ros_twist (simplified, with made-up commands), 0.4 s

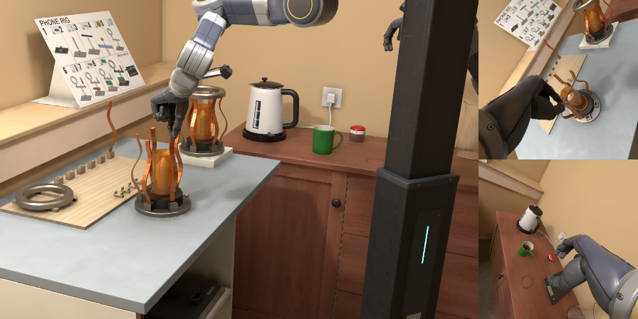R 404 -337 382, 20 0 -98, 98 0 20, 46, tips 15 16 124, 23 77 125, 6 77 125, -10 41 66, -21 39 59. L 225 492 226, 5 2 -100, -99 -12 -5, 0, tips 16 -42 124, 16 -56 125, 7 -44 65, -10 -42 57, -22 -41 52. Base. Camera -1107 981 637, 84 -43 -32, -44 -90 4

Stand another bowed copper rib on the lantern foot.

right_twist: {linear: {x: 0.000, y: 0.000, z: 0.000}, angular: {x: 0.00, y: 0.00, z: 0.00}}
right_gripper: {position: 0.046}
right_thumb: {thumb_x: 0.000, thumb_y: 0.000, thumb_z: 0.000}
right_index: {index_x: 0.000, index_y: 0.000, index_z: 0.000}
right_middle: {middle_x: 0.000, middle_y: 0.000, middle_z: 0.000}
right_ring: {ring_x: 0.000, ring_y: 0.000, ring_z: 0.000}
right_little: {little_x: 0.000, little_y: 0.000, little_z: 0.000}
left_twist: {linear: {x: -0.007, y: -0.002, z: -0.001}, angular: {x: 0.00, y: 0.00, z: 0.00}}
left_gripper: {position: 0.000}
left_thumb: {thumb_x: 0.000, thumb_y: 0.000, thumb_z: 0.000}
left_index: {index_x: 0.000, index_y: 0.000, index_z: 0.000}
left_middle: {middle_x: 0.000, middle_y: 0.000, middle_z: 0.000}
left_ring: {ring_x: 0.000, ring_y: 0.000, ring_z: 0.000}
left_little: {little_x: 0.000, little_y: 0.000, little_z: 0.000}
cmd_vel: {linear: {x: 0.000, y: 0.000}, angular: {z: 0.000}}
